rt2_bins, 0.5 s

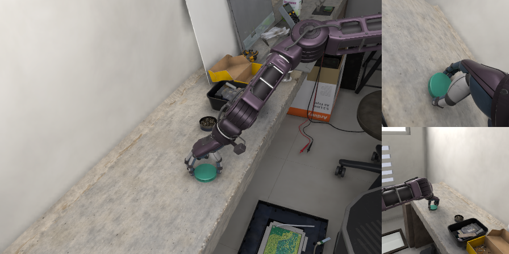R 672 -219 615, 0 0 -100, 94 -34 0, 59, tips 13 4 105, 20 76 105, 5 75 105, -8 34 51, -17 33 46. Camera 843 416 1253, -18 -79 -59, -96 28 -9

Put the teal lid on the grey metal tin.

0 126 123 144 128 128 128 112 127 120 128 128 132 128 128 132 128 128 129 127 127 129 127
